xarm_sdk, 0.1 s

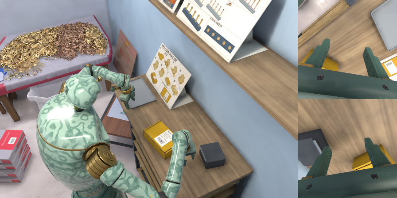R 484 -270 159, 18 2 -98, -93 32 -17, 65. L 401 235 162, 14 2 -99, 77 62 12, 66. Base. Camera 21 -848 1346, 30 64 -71, 89 -46 -4
right.set_servo_cartesian([484.2, -270.4, 158.6, -170.4, 4.3, -108.1])
right.set_gripper_position(502)
left.set_servo_cartesian([401.2, 234.8, 161.8, 173.2, 4.0, 128.4])
left.set_gripper_position(506)
base.move(0.0, 0.0, 0.0)

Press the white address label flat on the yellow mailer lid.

right.set_servo_cartesian([479.1, -301.8, 162.1, -172.9, 4.1, -112.3])
left.set_servo_cartesian([401.2, 234.8, 161.5, 173.2, 4.0, 128.4])
base.move(0.0, -0.1, 0.0)
